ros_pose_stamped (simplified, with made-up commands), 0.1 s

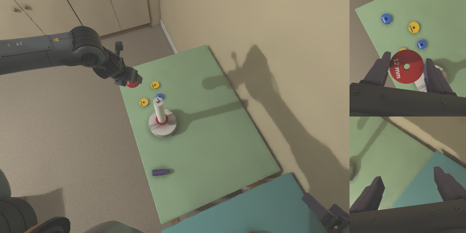R 289 -423 316, 57 21 -80, -1 -97 -25, 94. L 533 328 270, 41 3 -91, 8 -100 1, 63. Base. Head 19 69. Camera 213 19 855, 34 12 -93, 33 -94 0
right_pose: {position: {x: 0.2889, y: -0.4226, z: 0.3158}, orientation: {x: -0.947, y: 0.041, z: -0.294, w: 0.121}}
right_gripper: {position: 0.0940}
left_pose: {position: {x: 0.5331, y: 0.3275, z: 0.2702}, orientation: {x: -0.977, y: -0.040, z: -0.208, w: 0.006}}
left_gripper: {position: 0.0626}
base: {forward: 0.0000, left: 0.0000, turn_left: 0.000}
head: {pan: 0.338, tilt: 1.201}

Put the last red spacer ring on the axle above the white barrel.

right_pose: {position: {x: 0.2886, y: -0.4225, z: 0.3158}, orientation: {x: -0.947, y: 0.042, z: -0.294, w: 0.121}}
left_pose: {position: {x: 0.5084, y: 0.2987, z: 0.3044}, orientation: {x: -0.978, y: -0.020, z: -0.206, w: 0.003}}
left_gripper: {position: 0.0527}
